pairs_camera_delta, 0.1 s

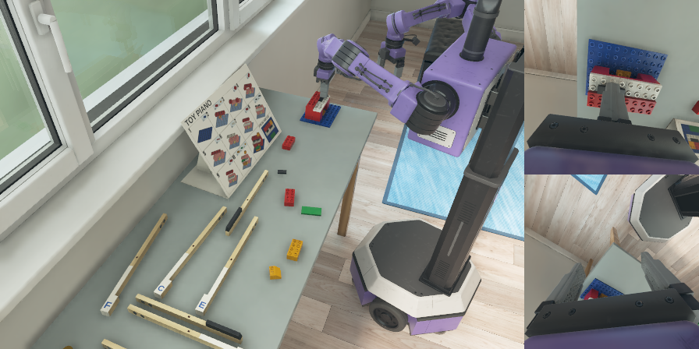R 496 -394 1741, 1 75 66, 40 61 -69, 94. L 253 -329 1804, 1 75 66, -41 61 -68, 0. Base. Camera 1763, -1 -75 -66

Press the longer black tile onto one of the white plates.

R: position x=+0 y=+0 z=+0 | L: position x=+0 y=+5 z=+5 rotation rx=+0.0 ry=+0.0 rz=+0.0 | base forward=+0 left=+0 turn_left=+0.0
